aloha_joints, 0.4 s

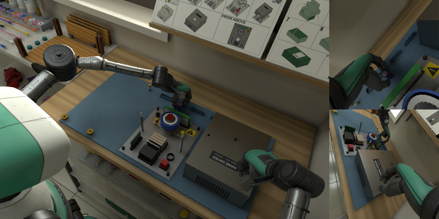R joints 110 61 -84 83 115 -74 -39, 577 -271 169, 0 0 -100, 49 87 0, 11, tips 15 34 125, 24 60 126, 6 60 125, -10 40 66, -21 39 59. L joints 114 30 -113 74 76 -52 54, 696 135 48, 0 -1 -100, -100 0 0, 34, tips 15 -22 124, 24 -71 125, 6 -71 125, -10 -40 66, -21 -39 60. Torso joints 186. Base. Camera 174 -356 811, 44 50 -75, 78 -63 4
[1.991, 0.516, -1.965, 1.298, 1.326, -0.903, 0.942, 0.35, 0.015, -0.022, 0.124, 0.024, -0.071, 0.125, 0.006, -0.071, 0.125, -0.010, -0.040, 0.066, -0.021, -0.039, 0.060, 1.918, 1.061, -1.470, 1.441, 2.007, -1.297, -0.677, 0.11, 0.015, 0.034, 0.125, 0.024, 0.060, 0.126, 0.006, 0.060, 0.125, -0.010, 0.040, 0.066, -0.021, 0.039, 0.059, 0.186, 0.000, 0.000, 0.000]

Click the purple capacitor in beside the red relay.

[1.991, 0.515, -1.965, 1.297, 1.326, -0.903, 0.943, 0.26, 0.015, -0.026, 0.124, 0.024, -0.067, 0.125, 0.006, -0.067, 0.125, -0.010, -0.040, 0.065, -0.021, -0.039, 0.060, 1.918, 1.061, -1.470, 1.441, 2.007, -1.297, -0.677, 0.12, 0.015, 0.033, 0.124, 0.024, 0.061, 0.125, 0.006, 0.059, 0.125, -0.010, 0.040, 0.066, -0.021, 0.040, 0.059, 0.186, 0.000, 0.000, 0.000]
